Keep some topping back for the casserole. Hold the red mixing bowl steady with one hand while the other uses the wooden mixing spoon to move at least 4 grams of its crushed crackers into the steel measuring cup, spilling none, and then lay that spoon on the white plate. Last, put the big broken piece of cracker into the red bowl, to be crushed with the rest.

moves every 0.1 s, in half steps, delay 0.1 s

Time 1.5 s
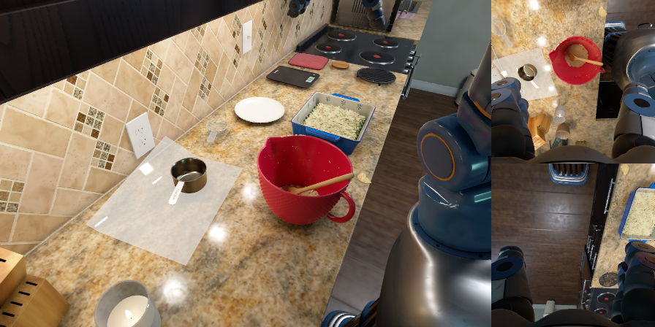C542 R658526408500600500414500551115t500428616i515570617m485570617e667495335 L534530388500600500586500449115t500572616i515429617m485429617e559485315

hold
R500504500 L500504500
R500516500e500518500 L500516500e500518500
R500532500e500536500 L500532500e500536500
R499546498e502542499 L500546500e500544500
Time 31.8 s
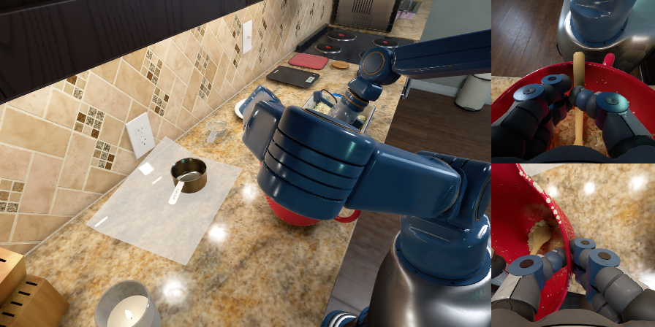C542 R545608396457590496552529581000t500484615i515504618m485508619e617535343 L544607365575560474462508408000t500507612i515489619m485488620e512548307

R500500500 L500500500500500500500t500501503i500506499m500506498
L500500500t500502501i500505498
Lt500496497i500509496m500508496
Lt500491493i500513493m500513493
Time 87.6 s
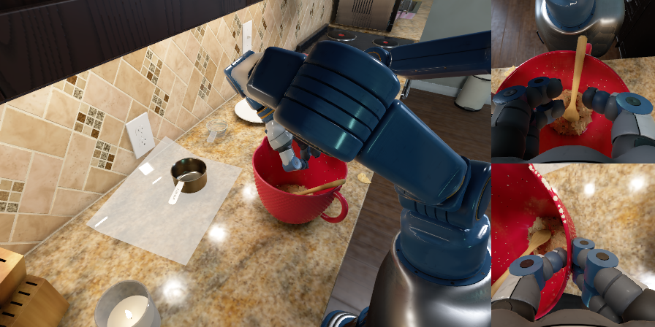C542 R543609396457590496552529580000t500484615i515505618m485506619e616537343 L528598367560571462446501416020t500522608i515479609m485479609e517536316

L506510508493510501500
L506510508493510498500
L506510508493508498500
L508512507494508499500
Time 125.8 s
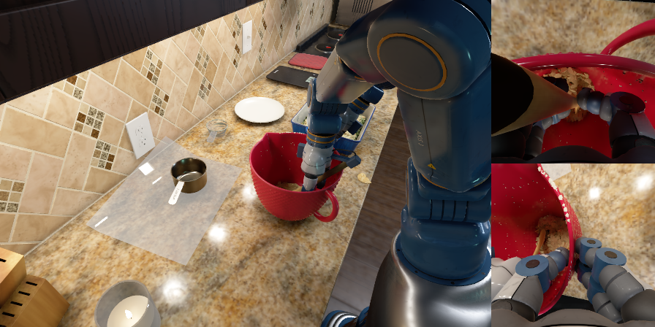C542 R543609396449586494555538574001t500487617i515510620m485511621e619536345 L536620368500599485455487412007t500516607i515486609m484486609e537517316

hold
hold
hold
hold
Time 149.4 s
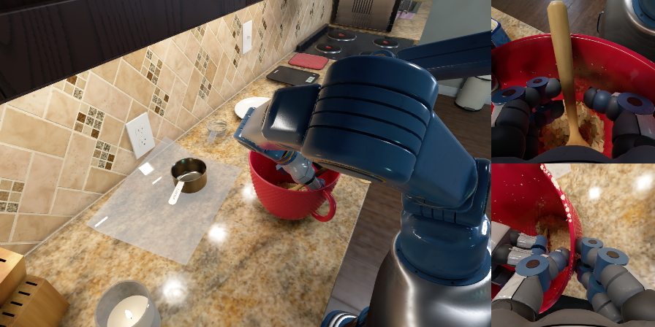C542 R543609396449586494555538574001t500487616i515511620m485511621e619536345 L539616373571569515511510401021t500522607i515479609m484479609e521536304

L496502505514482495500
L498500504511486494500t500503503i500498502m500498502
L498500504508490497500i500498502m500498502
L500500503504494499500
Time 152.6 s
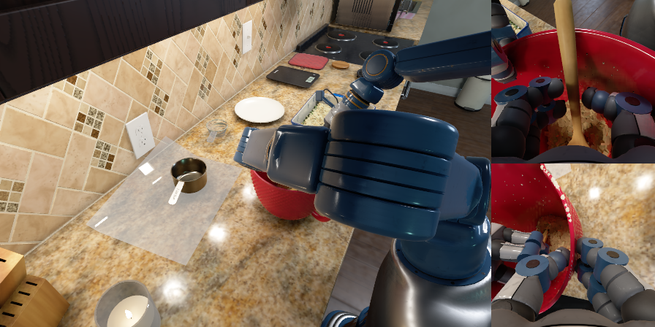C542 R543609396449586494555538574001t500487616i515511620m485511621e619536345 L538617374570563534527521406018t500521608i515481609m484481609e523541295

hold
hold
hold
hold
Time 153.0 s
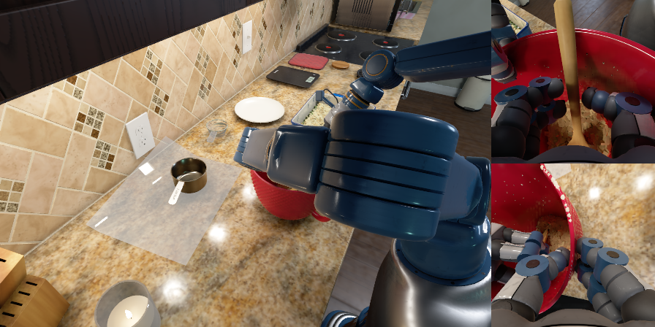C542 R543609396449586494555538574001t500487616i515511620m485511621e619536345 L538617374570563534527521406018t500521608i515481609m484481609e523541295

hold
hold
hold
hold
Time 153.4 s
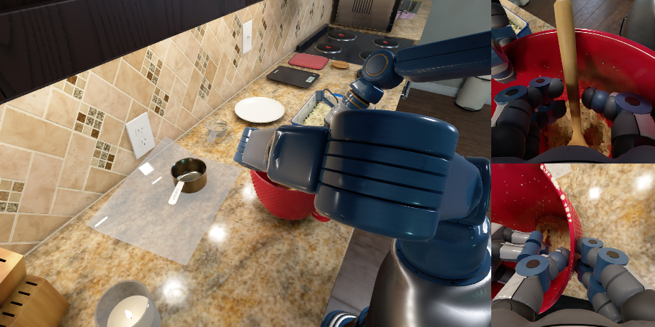C542 R543609396449586494555538574001t500487616i515511620m485511621e619536345 L538617374570563534527521406018t500521608i515481609m484481609e523541295

hold
hold
hold
hold
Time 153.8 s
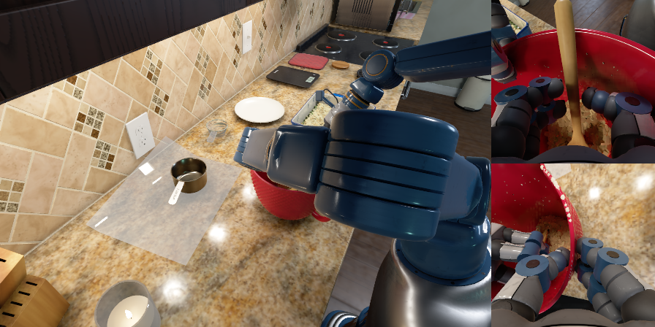C542 R543609396449586494555538574001t500487616i515511620m485511621e619536345 L538617374570563534527521406018t500521608i515481609m484481609e523541295

hold
hold
hold
hold
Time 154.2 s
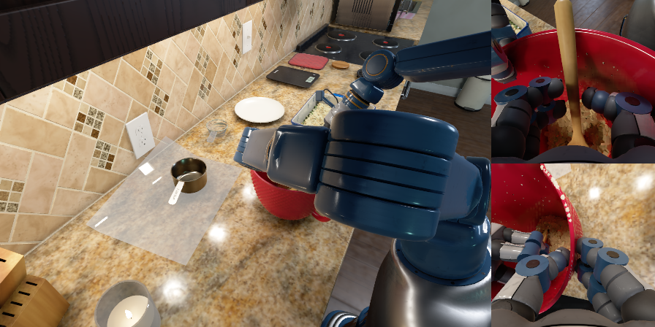C542 R543609396449586494555538574001t500487616i515511620m485511621e619536345 L538617374570563534527521406018t500521608i515481609m484481609e523541295

hold
hold
hold
hold
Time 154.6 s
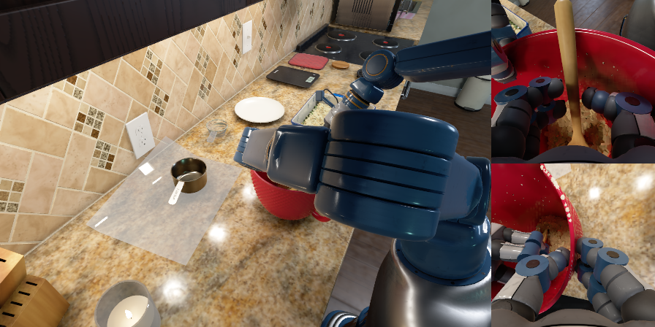C542 R543609396449586494555538574001t500487616i515511620m485511621e619536345 L538617374570563534527521406018t500521608i515481609m484481609e523541295

hold
hold
hold
hold
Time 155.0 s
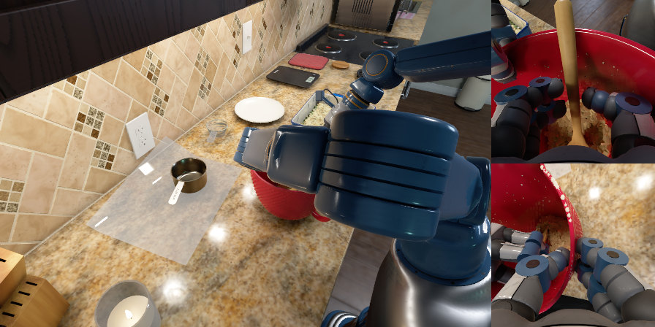C542 R543609396449586494555538574001t500487616i515511620m485511621e619536345 L538617374570563534527521406018t500521608i515481609m484481609e523541295

hold
hold
hold
hold
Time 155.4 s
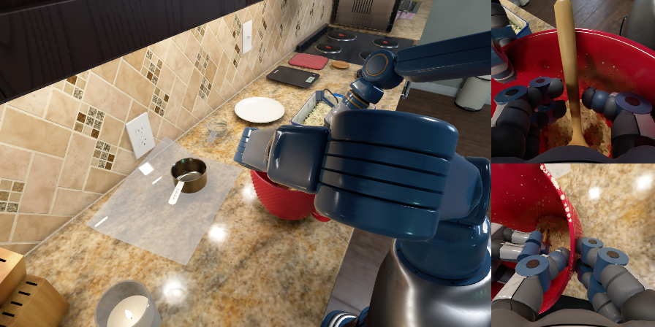C542 R543609396449586494555538574001t500487616i515511620m485511621e619536345 L538617374570563534527521406018t500521608i515481609m484481609e523541295

hold
hold
hold
L500500500494504499500
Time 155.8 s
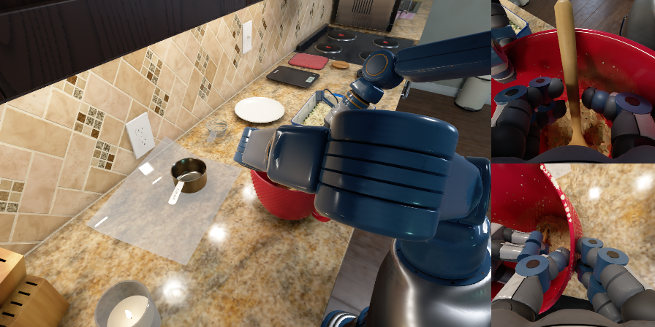C542 R543609396449586494555538574001t500487616i515511620m485511621e619536345 L538617374570563534527521406018t500521608i515481609m484481609e523541295

L500500500490508500500
L500500500484510502500
L499500498481510502500
L500500500486510501500
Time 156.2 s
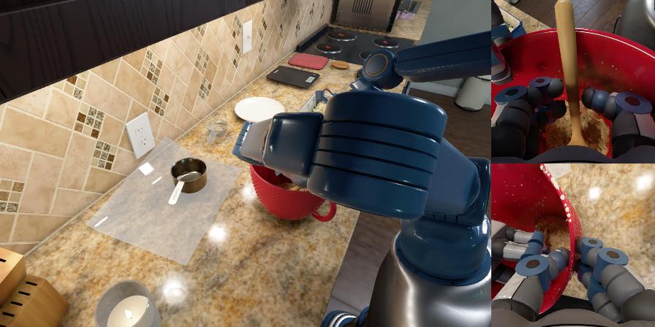C542 R543609396449586494555538574001t500487616i515511620m485511621e619536345 L538617374571565526522514404018t500521608i515481609m484481609e521538300

L500500500490508500500
hold
L500498500497500500500
hold
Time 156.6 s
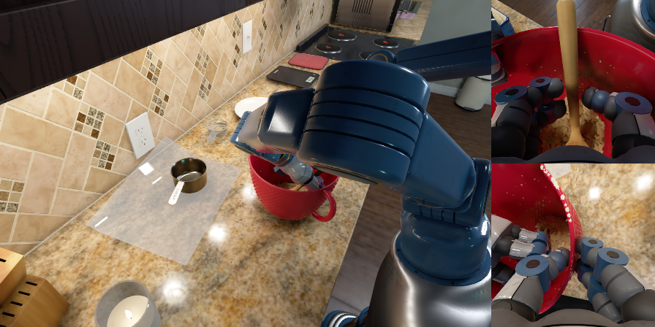C542 R543609396449586494555538574001t500487616i515511620m485511621e619536345 L538617374572567517517507402018t500521608i515481609m484481609e520536305

hold
hold
hold
hold
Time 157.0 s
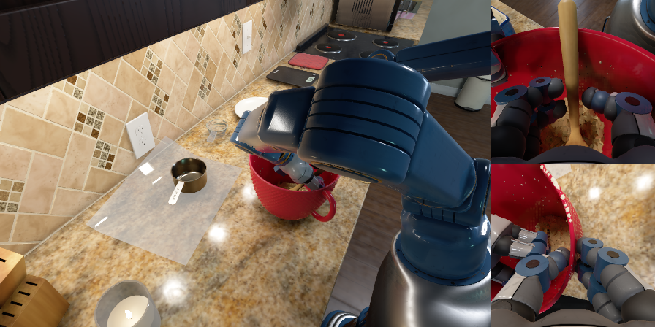C542 R543609396449586494555538574001t500487616i515511620m485511621e619536345 L538617374572567517517506402018t500521608i515481609m484481609e520536306

Rm499495497 L501500502497504500500t500497500i500502500m500502500
L501502502496506501500t500495500i500504500m500504500
hold
Lt500498499i500501500m500501500
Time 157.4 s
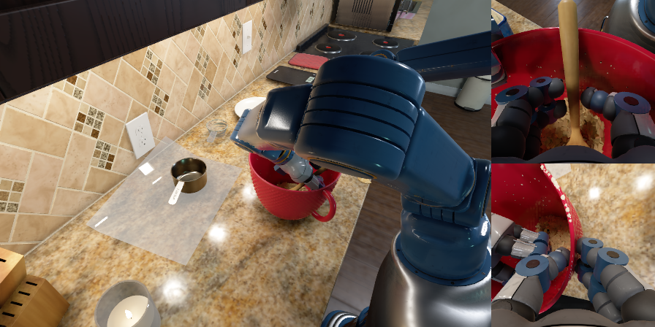C542 R543609396449586494555538574001t500487616i515511620m485511620e619536345 L538617375572568514515504401015t500519608i515482609m484482609e520536307

Lt500496497i500503498m500503498
Lt500495496i500504497m500504497
L500498500t500496497m500503498
Lt500495497i500505498m500505498
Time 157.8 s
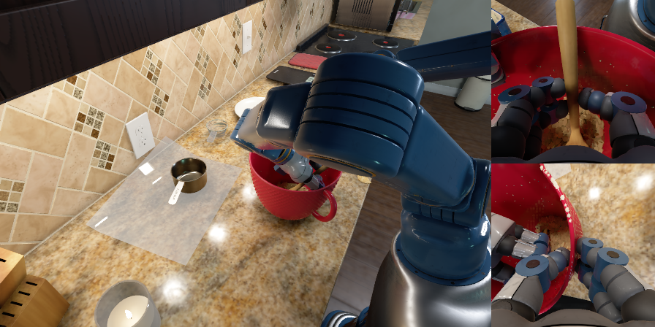C542 R543609396449586494555538574001t500488616i515511620m484511620e619536345 L538617375572568513515504401010t500516607i515484609m484484608e520536307

Lt500493495i500507496m500507496
hold
Lt500493495i500507496
hold
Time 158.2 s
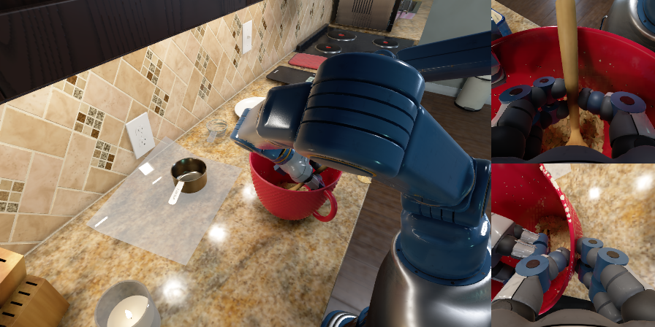C542 R543609396449586494555538574001t500488616i515511620m484512620e619536345 L538617375572568513515504401008t500516606i515485608m484485608e520536307

hold
hold
L499492498
Rm501495498 L497484500
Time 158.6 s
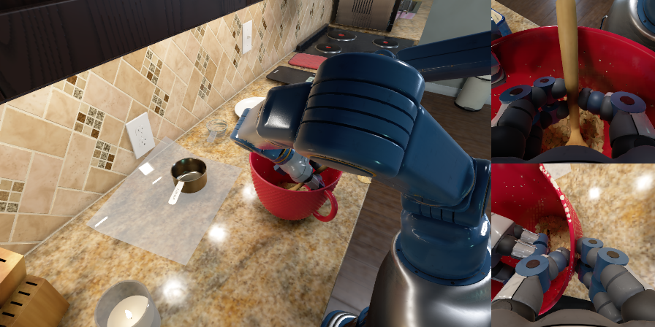C542 R543609396449586494555538574001t500488616i515511620m484512620e619536345 L538617375572568513515504401008t500516606i515485608m484485608e520536307

L497482500
L497484500
L497490500499500498500
hold
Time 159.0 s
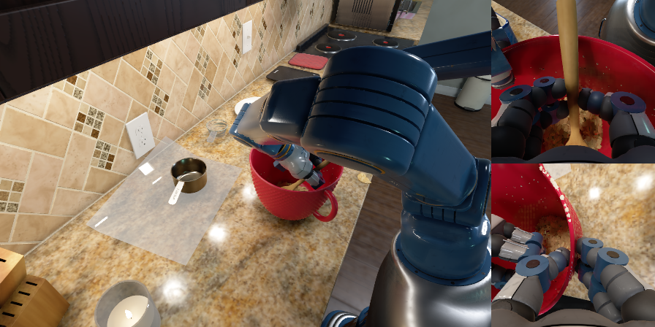C542 R543609396449586494555538574001t500488616i515511620m485512620e619536345 L537613374572568513515504401008t500516606i515485608m484485608e521534307

hold
hold
hold
hold
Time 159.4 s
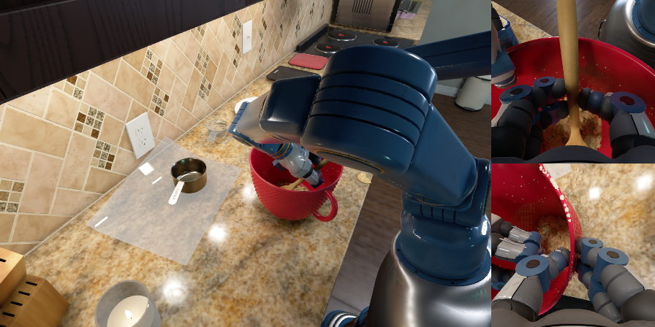C542 R543609396449586494555538574001t500488616i515511620m485512620e619536345 L537613374573567513515503401008t500516606i515485608m484485608e521534307

hold
L501496494500508497500
L503494490499516493500
L505490486499522488500
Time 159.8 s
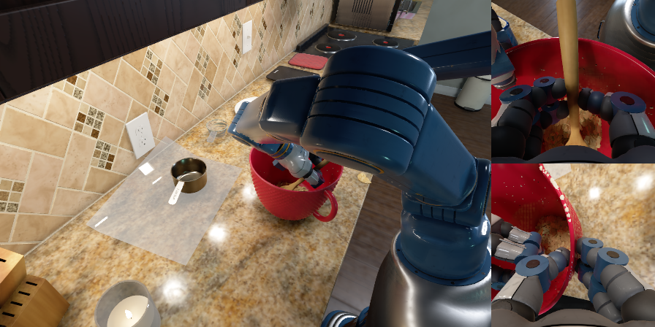C542 R543609396449586494555538574001t500488616i515511620m485512620e619536345 L537613374574567512512503401008t500516606i515485608m484485608e521535307

L506488482499528486500
L507486479499532486500
L507486479499532486500
L506488482496532485500
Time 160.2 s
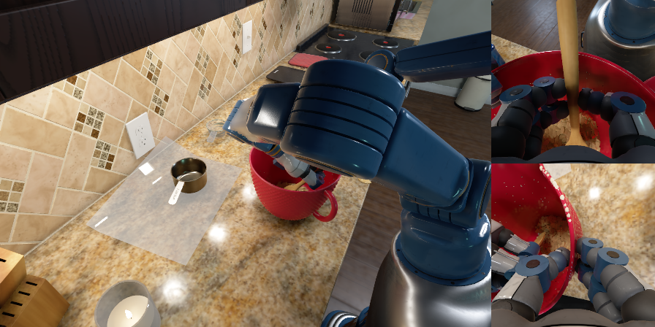C542 R543609396449586494555538574001t500488616i515511620m485512620e619536345 L538610370581559495492503400008t500516606i515485608m484485608e517538310

L505488486496532485500
L503488490495532484500
L501490492493532485500
L501492492493530488500
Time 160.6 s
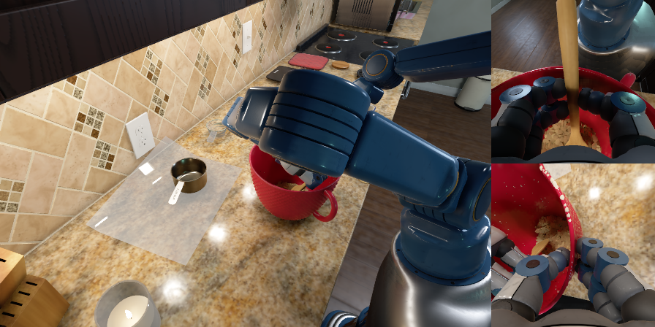C542 R543609396449586494555538574001t500488616i515511620m485512620e619536345 L539608367583549474469502405008t500516606i515485608m484485608e511543316

L502490493494528489500
L502492496495522491500
L500496497497516492500
hold
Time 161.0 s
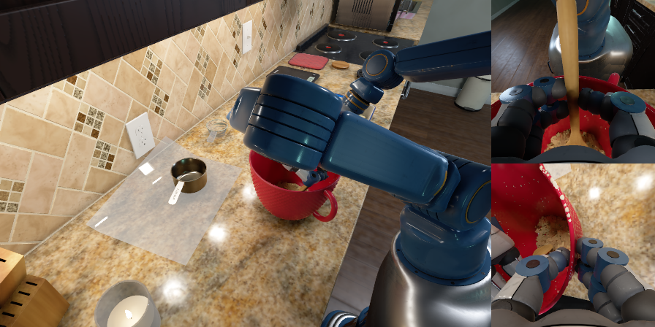C542 R543609396449586494555538574001t500488616i515511620m485512620e619536345 L539606366580540455450502413008t500516606i515485608m484485608e508547323

hold
hold
L503510500501500502500
L503522500502500503500
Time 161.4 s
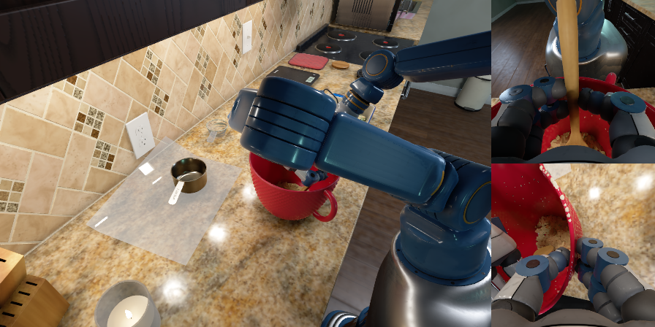C542 R543609396449586494555538574001t500488616i515511620m485511620e619536345 L539606365579539452447502415008t500516606i515485608m484485608e507548324

L502526499504500505500
L500524500505500506500
L497522502511500514500
L494518505515500519500t500493496i500507495m500507496
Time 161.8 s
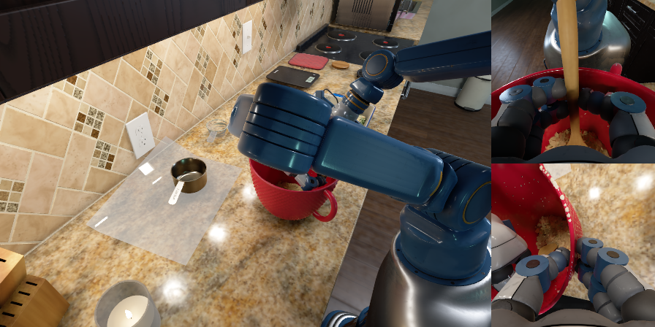C542 R543609396449586494555538574001t500488616i515511620m485512620e619536345 L539611365577542453447502415008t500516606i515485608m484486608e506550324

L495508504511500514500
L497502502
hold
L500500500
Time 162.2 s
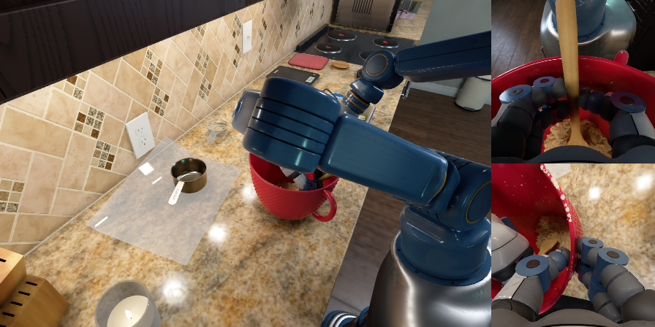C542 R543609396449586494555538574001t500488616i515511620m485511620e619536345 L539613366573553457447504415008t500516607i515485608m484486608e508547323

hold
hold
hold
hold
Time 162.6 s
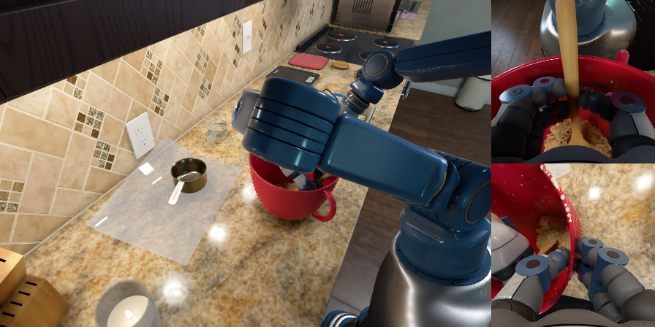C542 R543609396449586494555538574001t500488616i515511620m485511620e619536345 L538614366573553457447504415008t500516607i515485608m484486608e508548323

L494506505505500509500
L487514510511500517500
L483516514514500517500
L480514513512500516500
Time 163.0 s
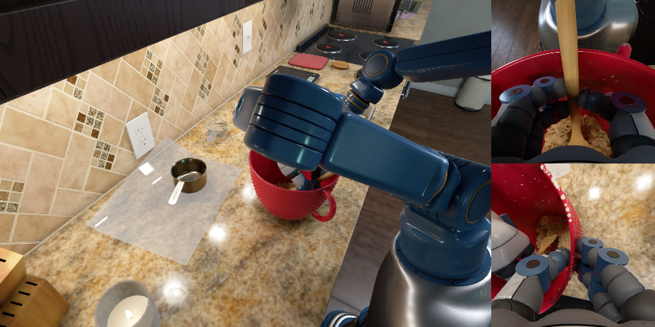C542 R543609396449586494555538574001t500488616i515511620m485511620e619536345 L537615367569559459447503415008t500516607i515485608m484486608e508546322

L478512514509500515500
L481510515508500514500
L486502511511500514500
L491492505512500516500
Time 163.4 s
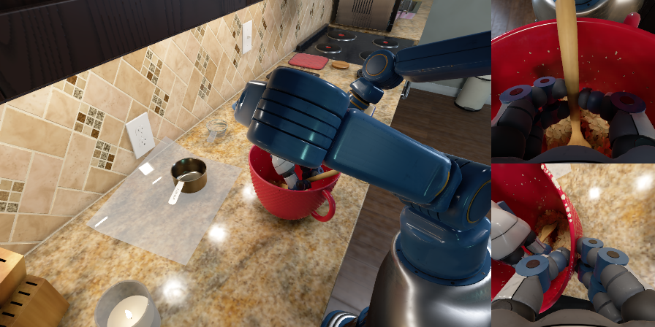C542 R543609396449586494555538574001t500488616i515511620m485511620e619536345 L533618370562570464446504416008t500516607i515485608m484486608e509545322

L496486501512500519500
L500482500513500520500
L500480500513500520500
L497480500515500519500e527476466
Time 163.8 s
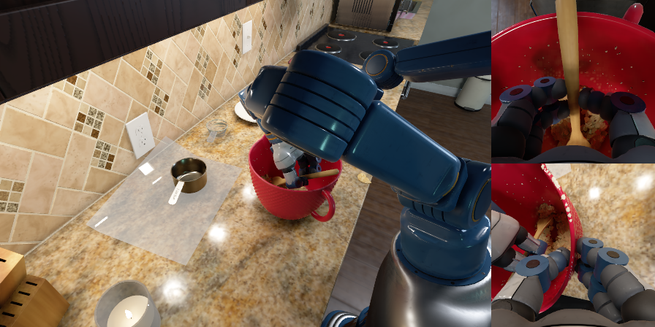C542 R543609396449586494555538574001t500488616i515511620m485511620e619536345 L531615371552581471445505416008t500516607i515486607m484486608e514538318

L499482498515500519500e526482465
L503482498513500520500
L503480498513500520500
L505480496514500517500
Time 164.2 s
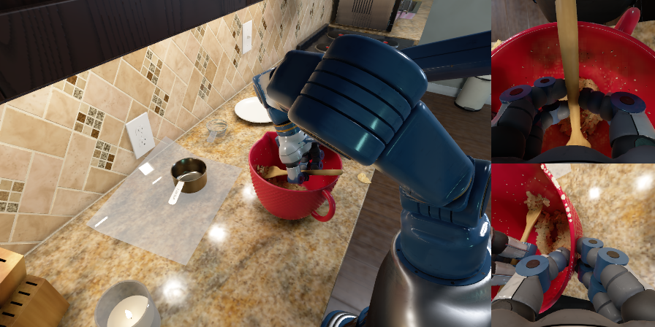C542 R543609396449586494555538574001t500488616i515511620m485511620e619536345 L531611371538590480445505417008t500516607i515486607m484486608e521533311

L511482491512500516500
L520484487510500513500
L520486487506500511500
L515488491505500506500t500492494i500506497
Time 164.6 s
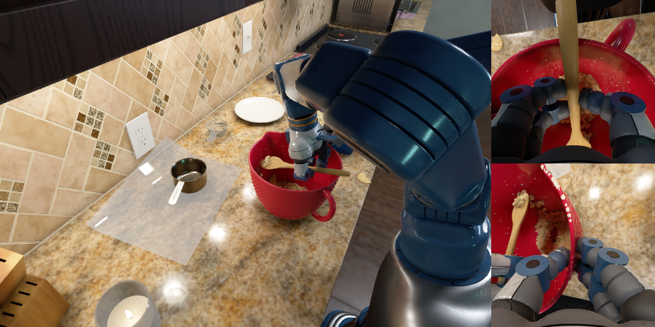C542 R543609396449586494555538574001t500488616i515511620m485511620e619536345 L534607369527596489444506417008t500516607i515486607m484486608e527530302

L509492495502498503500
Ri500497499m499495498
hold
hold
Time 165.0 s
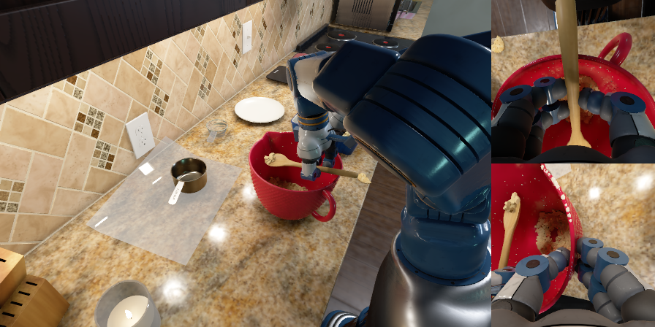C542 R543609396449586494555538574001t500488616i515511620m485511620e619536345 L536606368523597491444506417008t500516607i515485608m484486608e530530299

L500500500
hold
L500498500501502504500
L502494499503502510500
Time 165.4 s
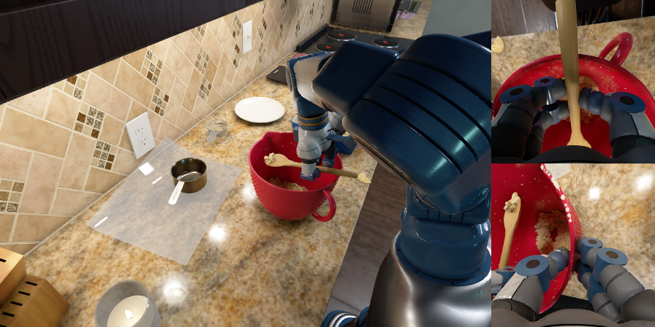C542 R543609396449586494555538574001t500487616i515511620m485511621e619536345 L536606368524597491444506417008t500516607i515486608m484486608e530530299

L502488499504502518500
L502486499504502522500
L502486499504502522500
L500486497504502522500
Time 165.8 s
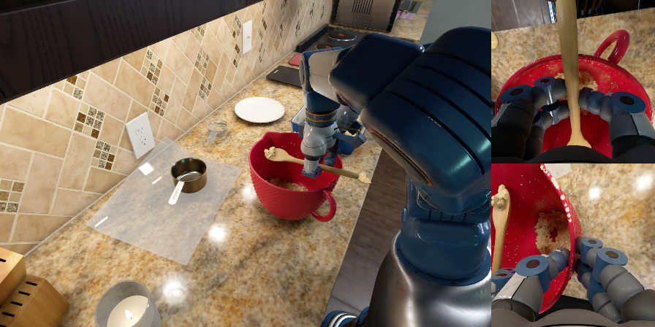C542 R543609396449586494555538574001t500487616i515511620m485511621e619536345 L536604367512599493443501418008t500516607i515486608m484486608e533528297

L500488497504502522500
L502490499504502518500
L500492500503500513500
L500496500
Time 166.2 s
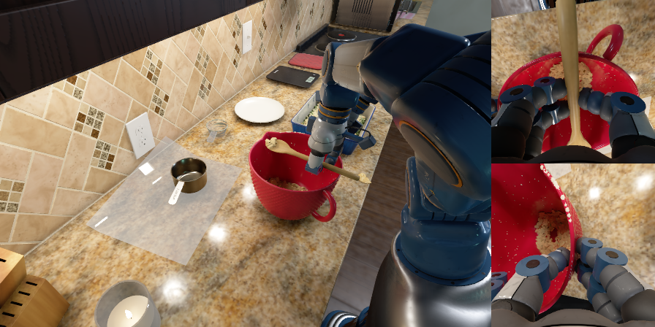C542 R543609396449586494555538574001t500487616i515511620m485511621e619536345 L537601367496600496442494419008t500516607i515486608m484486608e538526295

hold
hold
L484500499500504500500
L464500500498508501500
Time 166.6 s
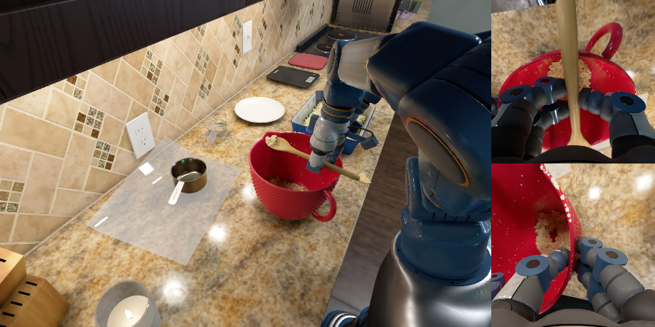C542 R543609396449586494555538574001t500487616i515511620m485511621e619536345 L537601367493600496442493419008t500516607i515486608m484486608e539526294

L450498501498510501500e484512499
L443498501498512501500
L437498501498514501500
L436498499498514501500
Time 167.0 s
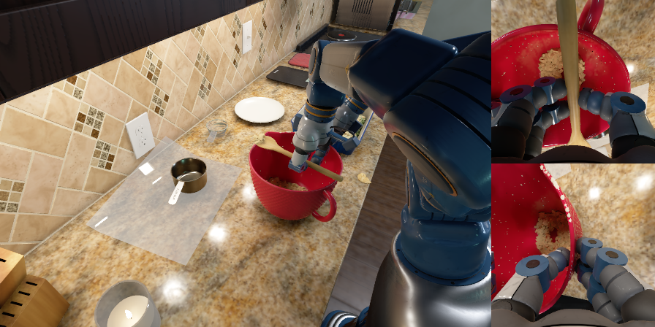C542 R543609396449586494555538574001t500487616i515511620m485511621e619536345 L527600367493600496436492423008t500516607i515486608m484486608e536528294

L434498500500512503500
L434498500500512503500
L436498499498514501500
L436498499498514501500
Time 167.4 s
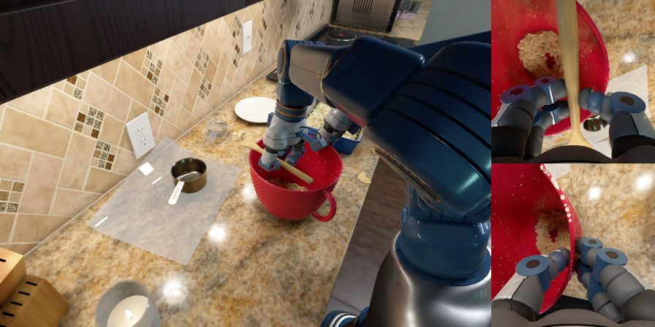C542 R543609396449586494555538574001t500487616i515511620m485511621e619536345 L512600367492600496429491430008t500516607i515486608m484486608e532530295

L436498502500512503500e478516507
L436498502500514503500e476518508
L434498500500514503500e477516510
L434500500500512503500e479514512
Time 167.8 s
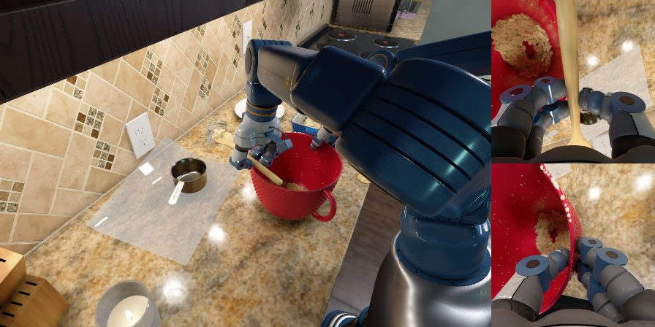C542 R543609396449586494555538574001t500487616i515511620m485511621e619536345 L498600367490599496422490438008t500516607i515486608m484486608e527534297

Rm501496498 L437502501498512501500e477516513
L440504501498512501500e475518514
L446518502498510501500
L454532503497508500500
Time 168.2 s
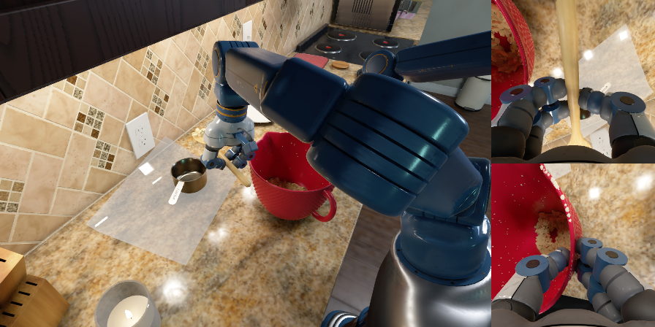C542 R543609396449586494555538574001t500487616i515511620m485511621e619536345 L483601367490599496417489446008t500516607i515486608m484486608e522538300

L470540503496506498500
L481546502496502498500
L488548501496500498500
L491548502496500498500
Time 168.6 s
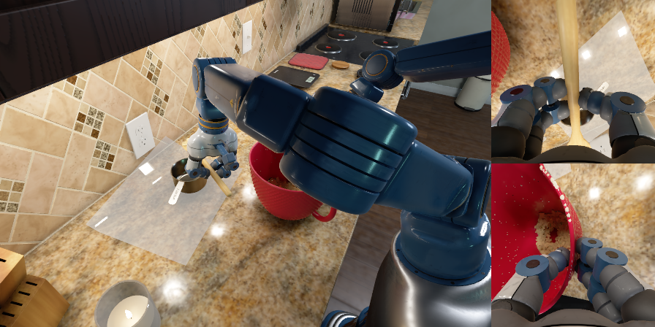C542 R543609396449586494555538574001t500487616i515511620m485511621e619536345 L476609368491599494414489450008t500516607i515486608m484486608e517542304

L492548503495500496500
L492544503495500496500
L492526503489502496500
L494506505481502495500
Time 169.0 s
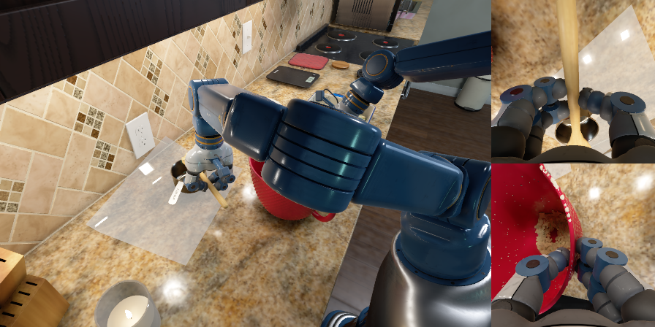C542 R543609396449586494555538574001t500487616i515511620m485511620e619536345 L474620368494599490414489450008t500516607i515486608m484486608e512546307

L495490506472502494500e482502555
L495482506468502495500
L494476505467502493500i500505497
L495474506465504494500
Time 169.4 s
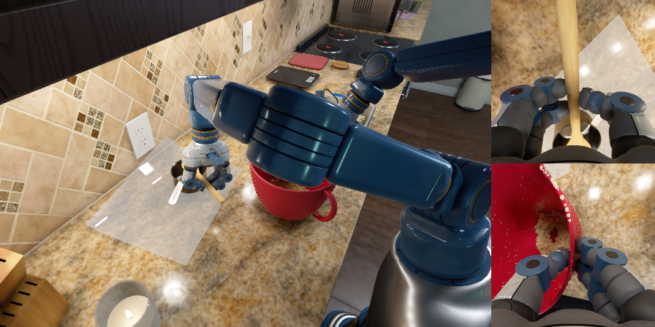C542 R543609396449586494555538574001t500487616i515511620m485511621e619536345 L472619369498596471412484454008t500516607i515486608m484486608e508547319

L495476506465506497500
L493480508466510501500
L492484509468514507500e506490563
L492488509470516513500e512484561
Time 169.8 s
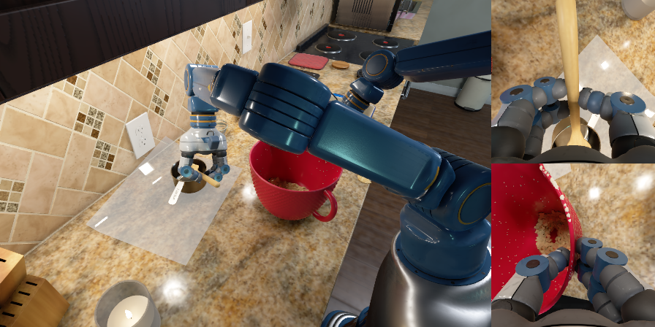C542 R543609396449586494555538574001t500487616i515511620m485511621e619536345 L471614371498585448410476464008t500516607i515486608m484486608e507547333

L493488511470518513500e513486556
L493488511471518512500e512490551
L493488508474516512500e509496541
L494490505477514510500e505502532
